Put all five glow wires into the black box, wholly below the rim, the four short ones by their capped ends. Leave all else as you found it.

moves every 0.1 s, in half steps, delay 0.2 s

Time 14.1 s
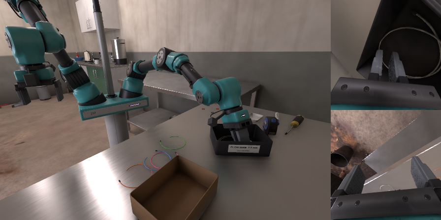C522 R388542384500600500595501531094 L563582368525587458477548585016

L502466509497486512500
L502452509501496504500
L501442511505506497500
L502440509506512493500
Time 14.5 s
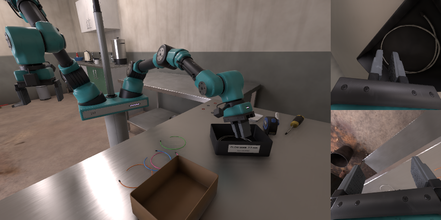C522 R388542384500600500595501531094 L564576369522588457461548578016

L502448509506514491500
L501462506504512493500
L501476502503508497500
L502488500
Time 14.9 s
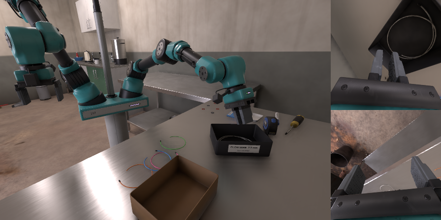C522 R388542384500600500595501531094 L564563371522588459470546583016

L500498500500500498500
hold
L498500500
hold
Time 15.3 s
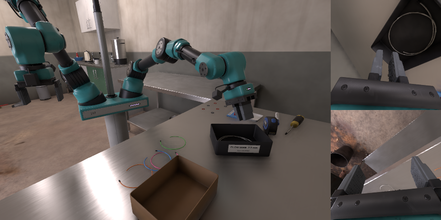C522 R388542384500600500595501531094 L565561372523588459472546584016

hold
L494502499502504500500
L486502499502510499500
L476502496505518495500
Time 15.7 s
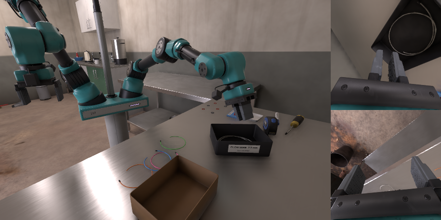C522 R388542384500600500595501531094 L564561372523588459473546585016

L466504496508524492500
L456506495510528492500
L452504494511532490500
L450506494511532490500
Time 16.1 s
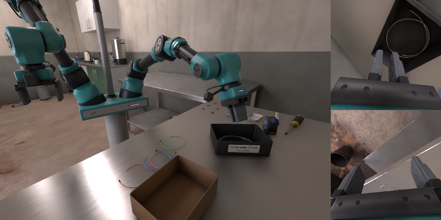C522 R388542384499600500595501531094 L558562371521590460488542590016

L450508494511532490500
L452506494511534490500
L450506494511534490500
L450504494511534490500
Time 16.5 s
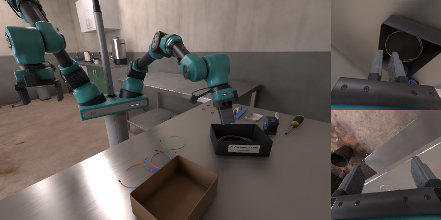C522 R388542384499600500595501531094 L547563370518591463514535593016

L452506494513534491500
L452508494512532493500
L452510494512532495500
L452512494512534495500
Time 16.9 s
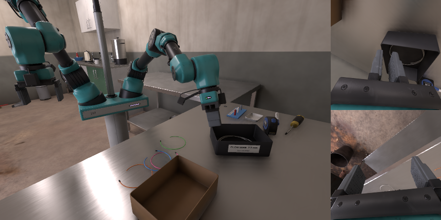C522 R388542384499600500595501531094 L536564368516593467540525588016

L450514492514534495500
L452516492515532498500
L454516495515532499500
L454516495515534499500
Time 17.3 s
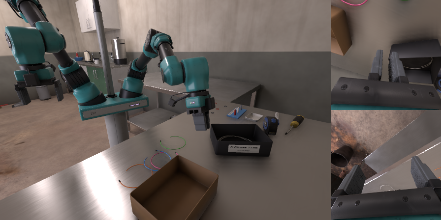C522 R388542384499600500595501531094 L526567367512595472562515577016

L454516493515534499500
L454520495515532499500
L454516495515532498500
L458514494513530497500
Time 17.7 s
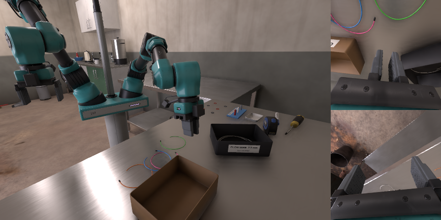C522 R388542384499600500595501531094 L516571366506598481580507560016

L464514495513526499500
L474510498508520500500
L482506498506512499500
hold
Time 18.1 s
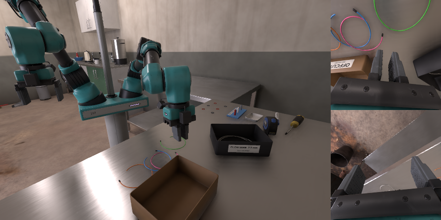C522 R388542384499600500595501531094 L508574365505599488590501544016

L498502500500502500500
hold
hold
L500510500
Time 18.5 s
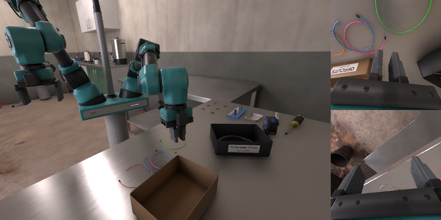C522 R388542384499600500595501531094 L505574364504599490592500538016

L499520498
L499534496
L499544494
L499548494
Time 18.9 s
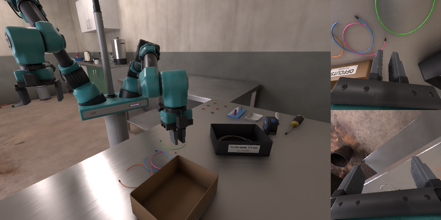C522 R388542384500600500595501531094 L505577364504599490592500538016

L498542493
L499532496
L498524500
L500512500
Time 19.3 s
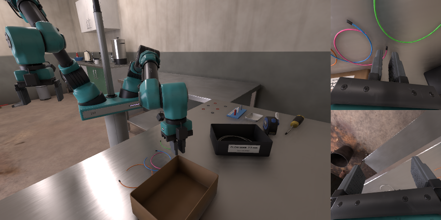C522 R388542384499600500595501531094 L505587363504599490592500538016

L500508500
hold
hold
L500504500502500500484
hold
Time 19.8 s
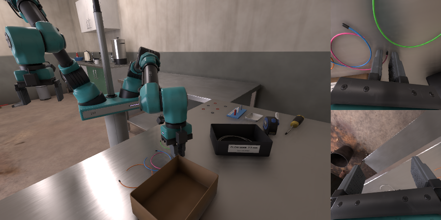C522 R388542384500600500595501531094 L505589363504599490592500538016

hold
hold
hold
hold
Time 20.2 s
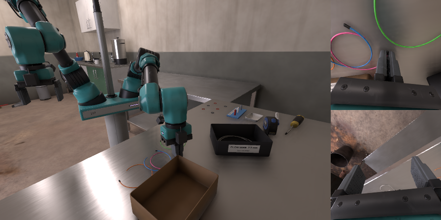C522 R388542384500600500595501531094 L505589363504600491592500538003

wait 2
L500496500
L500488502498500500500
L500468500496502499500
L498450500496504499500
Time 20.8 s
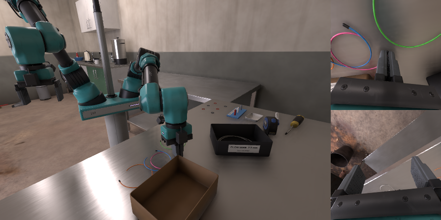C522 R388542384500600500595501531094 L505589363504600491592500538003

L499434498493506496500
L499422498489510493500
L497414495487512493500
L498410493485514492500
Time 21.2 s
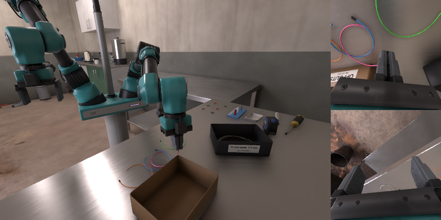C522 R388542384500600500595501531094 L505579363505599487593500536003

L498408493483516492500
L498408493483516492500
L499420496485514492500
L499430496487512495500
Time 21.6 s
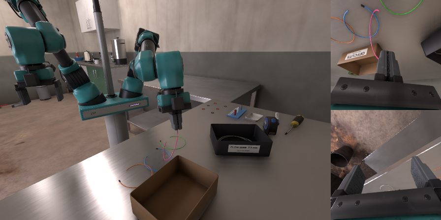C522 R388542384500600500595500531094 L504559361509596475597497526003

L497450495491508496500
L499470498495504497500
L500486498498502500500
hold
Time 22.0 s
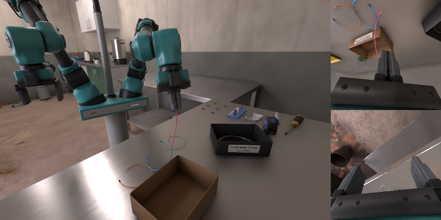C522 R388542384500600500595501531094 L504544360511593465598495517003

L500502500
hold
hold
hold
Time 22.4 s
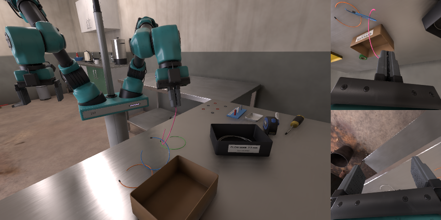C522 R388542384500600500595501531094 L504542360511593464598495516003

hold
hold
hold
hold
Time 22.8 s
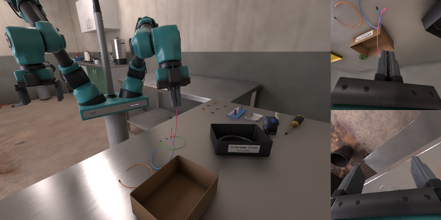C522 R388542384500600500595501531094 L504542360511593464598495517003

hold
hold
hold
hold
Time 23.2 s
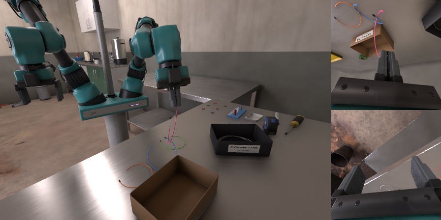C522 R388542384500600500595501531094 L504542360511593464598495517003

hold
hold
hold
hold
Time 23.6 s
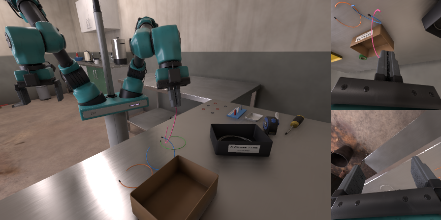C522 R388542384500600500595501531094 L504542360511593464598495517003

hold
hold
hold
hold
